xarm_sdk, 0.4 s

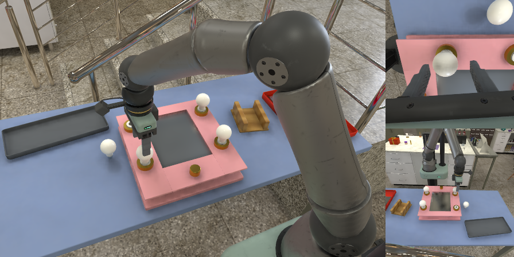R 457 274 1016, -1 0 -100, 100 5 -1, 64. Base. Camera -72 414 1626, 62 -34 -71, -41 -91 8
arm.set_servo_cartesian([457.3, 274.2, 1016.2, -179.3, 0.0, 93.1])
arm.set_gripper_position(491)
base.move(0.0, 0.0, 0.0)

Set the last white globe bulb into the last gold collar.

arm.set_servo_cartesian([523.4, 323.9, 1021.7, -179.3, 0.1, 132.6])
base.move(-0.1, 0.1, 0.0)
